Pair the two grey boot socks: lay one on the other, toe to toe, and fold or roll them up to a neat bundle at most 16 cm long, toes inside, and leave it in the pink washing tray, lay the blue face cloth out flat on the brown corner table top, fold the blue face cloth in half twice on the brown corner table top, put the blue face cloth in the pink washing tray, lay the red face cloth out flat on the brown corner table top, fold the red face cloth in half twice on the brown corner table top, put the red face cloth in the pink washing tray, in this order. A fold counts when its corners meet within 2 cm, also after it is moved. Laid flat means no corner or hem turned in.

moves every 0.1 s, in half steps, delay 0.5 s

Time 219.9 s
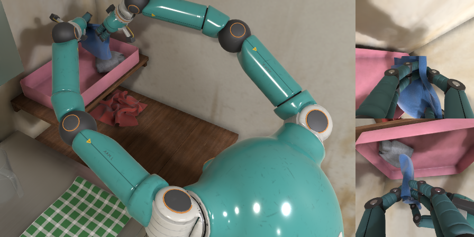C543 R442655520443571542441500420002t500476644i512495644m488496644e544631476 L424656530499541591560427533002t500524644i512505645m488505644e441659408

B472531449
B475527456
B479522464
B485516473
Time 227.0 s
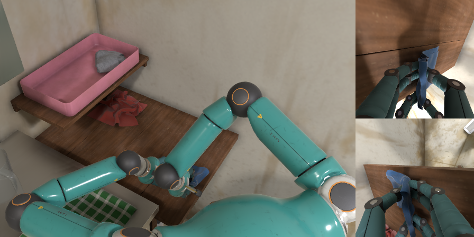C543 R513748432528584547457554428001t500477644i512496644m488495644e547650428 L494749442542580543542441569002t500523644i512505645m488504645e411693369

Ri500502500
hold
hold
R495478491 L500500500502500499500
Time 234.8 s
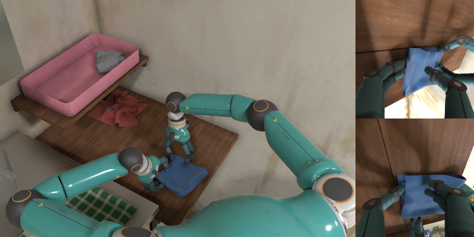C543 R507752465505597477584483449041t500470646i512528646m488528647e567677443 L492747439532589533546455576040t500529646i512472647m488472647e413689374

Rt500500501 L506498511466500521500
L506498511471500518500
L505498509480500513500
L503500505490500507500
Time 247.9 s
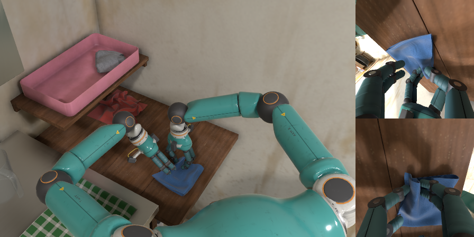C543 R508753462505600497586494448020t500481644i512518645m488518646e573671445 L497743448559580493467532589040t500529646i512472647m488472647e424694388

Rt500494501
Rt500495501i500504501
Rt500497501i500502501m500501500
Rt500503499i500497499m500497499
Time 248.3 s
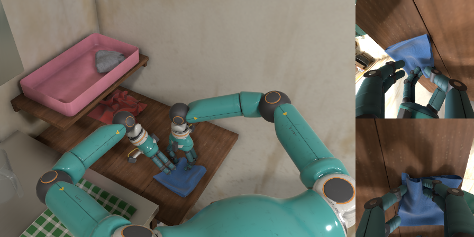C543 R510753462504600497585495448033t500475645i512524646m488526646e575670445 L497742448559580493467532589040t500529646i512472647m488472647e424694388

Rt500507499i500494499m500494499
Rt500509498i500493498m500493498
R502508499i500494499
hold
Rt500500501i500498501m500498501
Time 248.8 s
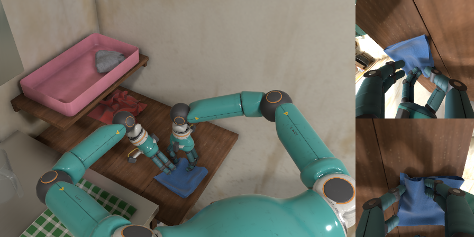C543 R510753461504600497585495448039t500472645i512527647m488528647e575670445 L497742448559580493467532589040t500529646i512472647m488472647e424694388

Rt500498501i500500501m500500501 L500500500500498500500
R500504500502500504500t500497501 L509502500503496496500
R500504500504500507500t500498501i500500501 L522504499506496490500
R500504500505500509500t500498501 L531506499506496486500
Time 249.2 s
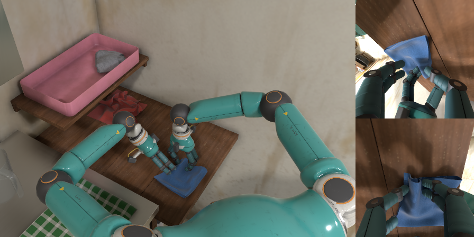C543 R511753461505600497585494448025t500480643i512522645m488522645e575670445 L497742448559580493467532589040t500529646i512472647m488472647e424694388

R502502499506500511500 L536506499508494485500
R500502500505500509500i500500501 L529518498505494488500
R500504500m500501501 L513528500503498494500
L504530500
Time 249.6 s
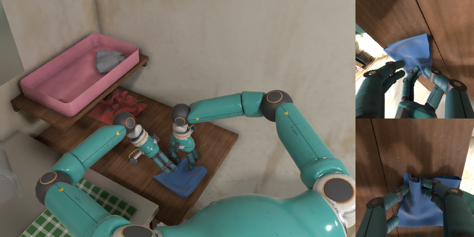C543 R511753461504600497586495448026t500479644i512522645m488522646e576670445 L498743448561579495466532589040t500529646i512472647m488472647e424694387

L501524502
L500516500
hold
hold
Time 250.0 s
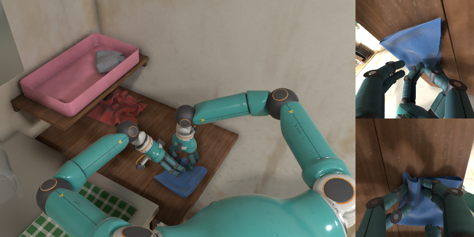C543 R511753461498600501586502448028t500477645i512522646m488523646e580668446 L505746448568573501466531589040t500529646i512472647m488472647e424700385

hold
hold
L498502501
hold
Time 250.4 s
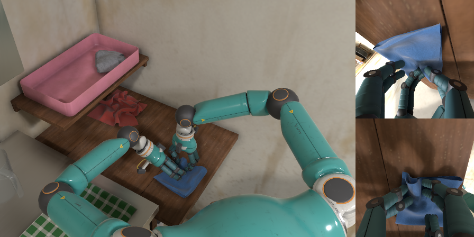C543 R511753461498600501586502448028t500477645i512522646m488523646e580668446 L506749448569573501466531589040t500529646i512472647m488472647e425702385

L500504500
hold
hold
Lt500499500
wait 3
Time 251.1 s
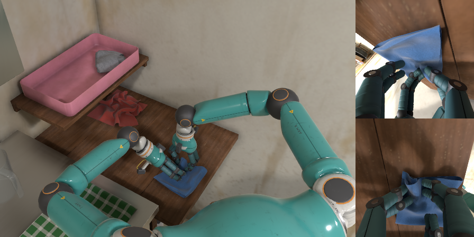C543 R511753461498600501586502448028t500477645i512522646m488523646e580668446 L505750448569573501466531589040t500529646i512472647m488472647e425702384

L500502500
L500504500
hold
Lt500501500
hold
hold
hold
hold
hold
L498504501
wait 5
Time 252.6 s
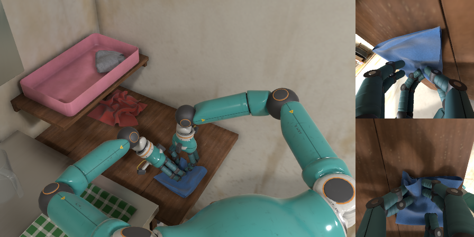C543 R511753461498600501586502448028t500477645i512522646m488523646e580668446 L505750448569573501466530589040t500529645i512472647m488472647e425702384

hold
Lt500502500
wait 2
R503504501t500498500i500502501m500501500 L500504500
Rt500492500i500508501m500507500
R504504498t500486500i500514501m500513500 Lt500502501
R507504496t500486500i500516501m500514500 L500504500
R508504498i500516500m500513500
R507504496i500514500m500511500
R507504496i500512500m500508500
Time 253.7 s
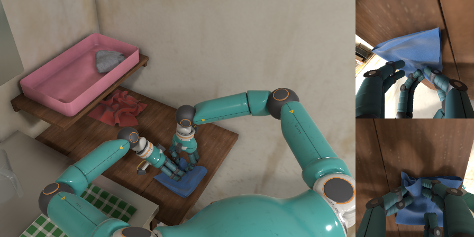C543 R511753461498600501586502448029t500476645i512521646m488523646e580668446 L505751448569573501466530589039t500529645i512472647m488472647e425702384

R507504496i500509501m500506500
R508504498 Lt500503501
R510504497m500503501
R510504497
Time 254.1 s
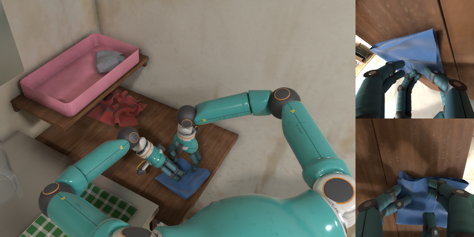C543 R512752460498600501586502448056t500462645i512534646m488536646e581668447 L505751448569573501466530589039t500529645i512472647m488472647e425702384

R507504496i500505501m500501501
R505506497
Ri500504501m500501500
Lt500504501
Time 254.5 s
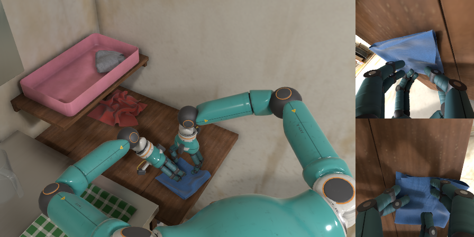C543 R513752460498600501586502448062t500461645i512540646m488541646e582668447 L506751448569573501466530589039t500528645i512472647m488472647e425702384

Rm500501500
R503504501i500504502m500501501
R503496501m500500501
R501488502
R500484504m500499500
R497484506i500498499
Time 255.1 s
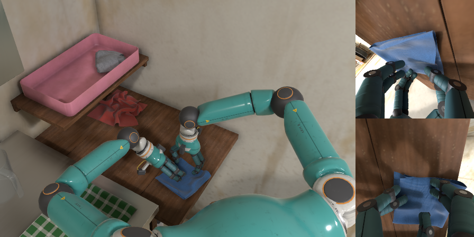C543 R513752459498600501586502448061t500461645i512539646m488539646e583667447 L506750448569573501466530589039t500529646i512472647m488472647e425702384

Ri500496498m500499499 Lt500504500
R498498501
hold
Ri500499500
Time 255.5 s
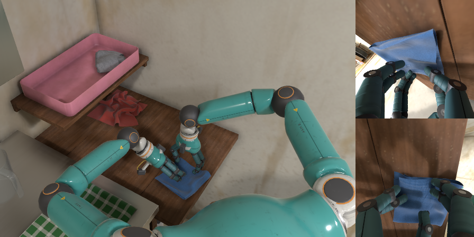C543 R514751459498600501586502448063t500461645i512542648m488540647e584667447 L506750448569573501466530589040t500529646i512472647m488472647e425702384

Rt500504500i500496500m500496500 L498502501
R502498504t500505500i500490500m500490500 L498490501498498501500
R501496506499498498500i500495500 L500476500502494504500t500503501
R500494509497494495500t500505500i500495500m500495500 L507478501507488510500t500501501
R500496509494492492500t500505500i500496500m500497500 L513490502511482517500t500498500
R500500509491492491500m500498500 L514496504513480520500t500497500
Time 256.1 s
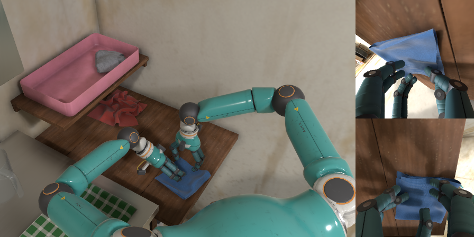C543 R513749460498600501586502448060t500461645i512538646m488538646e584666447 L506751448569573501466530589040t500529645i512472647m488472647e425702384

R499500512491492491500m500496500 L514496506513478520500
R499500512493492490500t500502500m500499500 L516498505513478520500
R499500510493492490500t500505499i500496499m500497499 L515498503513478520500
R499500510491490491500t500501500i500499500m500501500 L516498505514478517500
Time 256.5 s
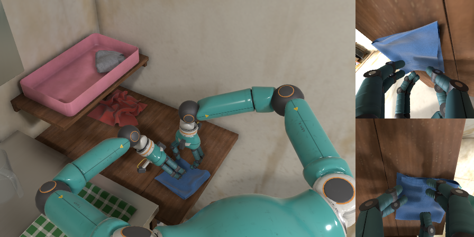C543 R514748461500600500587500450048t500466645i512532646m488530646e583666447 L506747448566575506461527588043t500532646i512472647m488472647e423699384

R499498512492490493500 L516498505514478517500
R501500511494492492500i500501501 L516498505513478520500
R501500511493492490500 L514498506513478520500
R500502509493492490500 L514504506512478518500
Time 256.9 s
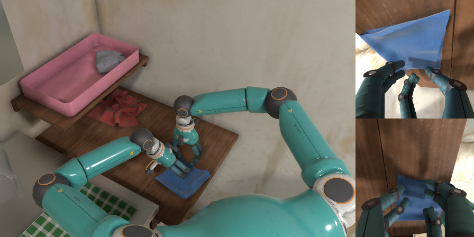C543 R514748464508599493590490457041t500470645i512528646m488527646e576668445 L509746450549583526442509581040t500530646i512472647m488472647e423693387

R498506508494494492500 L512510505511482517500
R498510505 L508516502507490510500
R501512502499498498500 L503520501
R500508500 L500514500
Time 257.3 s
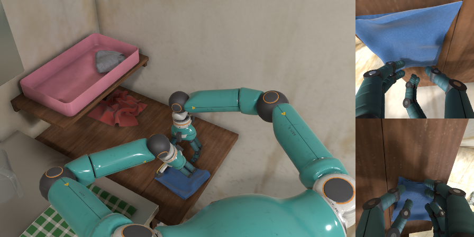C543 R514747466515598487591482464039t500472645i512528647m488528646e570671444 L512746451531586542430491570040t500529646i512472647m488472647e429693392

L499506498
hold
hold
hold
